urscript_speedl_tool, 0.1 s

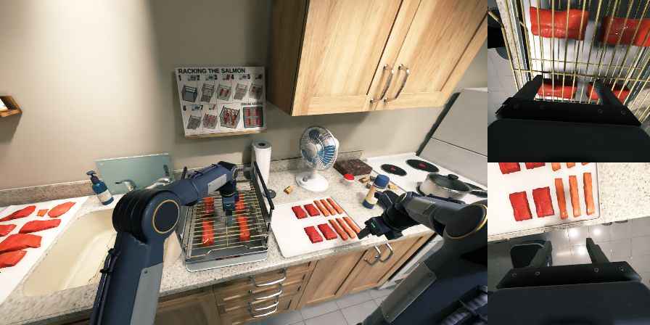R 489 574 385, -3 97 25, 99 0 14, 68. L -66 570 488, -1 100 0, -15 0 99, 104. Base. Head -8 32. Camera 888, 0 53 85, 100 0 0

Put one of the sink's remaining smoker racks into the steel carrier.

speedl(in_tool([0.000, 0.000, 0.000, 0.00, 0.00, 0.00]), a=5) # right
rq_move(98) # right
speedl(in_tool([0.000, 0.001, -0.003, 0.00, 0.00, 0.00]), a=5) # left
rq_move(0) # left
set_base([0.000, 0.000, 0.00])
set_head([0.00, 0.00])
